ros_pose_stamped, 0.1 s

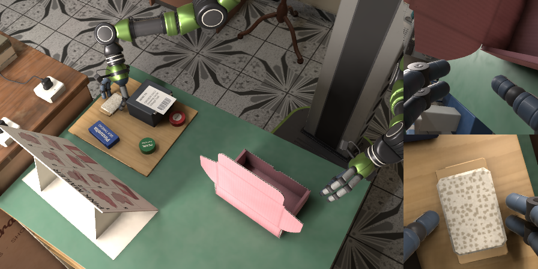R 645 -531 831, 38 0 -93, -3 -100 -1, 64, tips 0 -40 145, 12 41 147, -12 41 146. L 513 232 950, 90 -24 -37, -44 -32 -84, 40, tips 0 29 145, 12 -28 147, -12 -28 147. Base. Camera 1076 354 1989, -38 -40 -83, -68 73 -4
right_pose: {position: {x: 0.6453, y: -0.5310, z: 0.8313}, orientation: {x: -0.981, y: 0.015, z: -0.192, w: 0.003}}
right_gripper: {position: 0.0641}
right_thumb: {thumb_x: 0.0000, thumb_y: -0.0397, thumb_z: 0.1454}
right_index: {index_x: 0.0115, index_y: 0.0414, index_z: 0.1467}
right_middle: {middle_x: -0.0115, middle_y: 0.0415, middle_z: 0.1465}
left_pose: {position: {x: 0.5128, y: 0.2318, z: 0.9502}, orientation: {x: -0.633, y: 0.534, z: -0.509, w: 0.236}}
left_gripper: {position: 0.0399}
left_thumb: {thumb_x: 0.0000, thumb_y: 0.0291, thumb_z: 0.1452}
left_index: {index_x: 0.0115, index_y: -0.0280, index_z: 0.1467}
left_middle: {middle_x: -0.0115, middle_y: -0.0278, middle_z: 0.1465}
base: {forward: 0.0000, left: 0.0000, turn_left: 0.000}

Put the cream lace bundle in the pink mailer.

right_pose: {position: {x: 0.6452, y: -0.5292, z: 0.8286}, orientation: {x: -0.981, y: 0.014, z: -0.192, w: -0.004}}
right_gripper: {position: 0.0547}
right_thumb: {thumb_x: 0.0000, thumb_y: -0.0346, thumb_z: 0.1454}
right_index: {index_x: 0.0115, index_y: 0.0363, index_z: 0.1467}
right_middle: {middle_x: -0.0115, middle_y: 0.0364, middle_z: 0.1464}
left_pose: {position: {x: 0.5130, y: 0.2319, z: 0.9501}, orientation: {x: -0.632, y: 0.534, z: -0.509, w: 0.236}}
left_gripper: {position: 0.0400}
left_thumb: {thumb_x: 0.0000, thumb_y: 0.0291, thumb_z: 0.1459}
left_index: {index_x: 0.0115, index_y: -0.0275, index_z: 0.1467}
left_middle: {middle_x: -0.0115, middle_y: -0.0271, middle_z: 0.1467}
base: {forward: -0.0002, left: -0.0001, turn_left: -0.001}
